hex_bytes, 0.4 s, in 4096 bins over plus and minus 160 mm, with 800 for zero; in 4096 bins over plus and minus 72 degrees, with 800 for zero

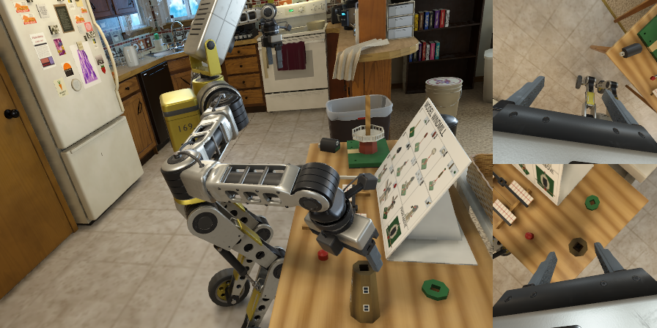R 136 468 512, 35 91 24, 65 -5 -76, 72. L 81 286 1543, 0 100 0, 26 0 -96, 110. Base. Camera 624, -7 43 90, 99 16 0

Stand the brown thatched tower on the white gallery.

74A82A8AE80F80887358F800800800800800800000800800800
